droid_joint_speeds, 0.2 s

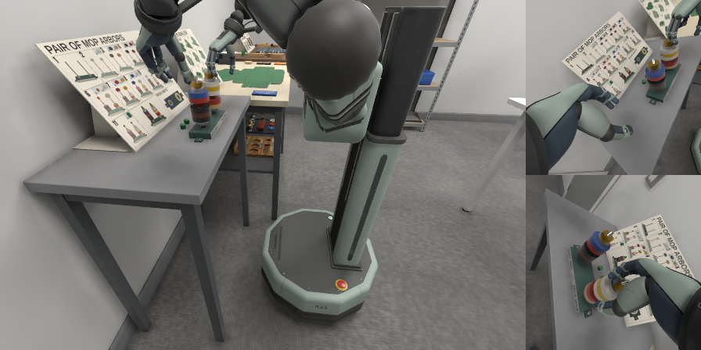R joints 156 35 65 124 48 -21 -27, 395 -57 982, 1 1 -100, 78 62 1, 43, tips 12 11 105, 20 68 105, 7 66 105, -8 34 55. L joints 159 65 64 103 75 -41 -56, 405 260 1037, -15 -30 -94, -91 42 1, 44, tips 13 -11 104, 20 -68 106, 5 -68 105, -8 -34 55. Torso joints 545. Base. Camera 174 743 1150, 9 -81 -57, -99 -11 0

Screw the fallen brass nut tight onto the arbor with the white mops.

[-0.12, -0.20, -0.03, -0.24, -0.06, 0.03, -0.05, 0.40, 0.000, 0.000, 0.000, 0.000, 0.000, 0.000, -0.002, 0.008, -0.001, 0.000, 0.000, 0.000, 0.01, 0.00, 0.01, 0.01, 0.01, 0.00, 0.01, 0.45, 0.000, 0.000, 0.000, 0.000, 0.000, 0.000, 0.000, 0.000, 0.000, 0.000, 0.000, 0.000, 0.000, 0.000, 0.000, 0.00]
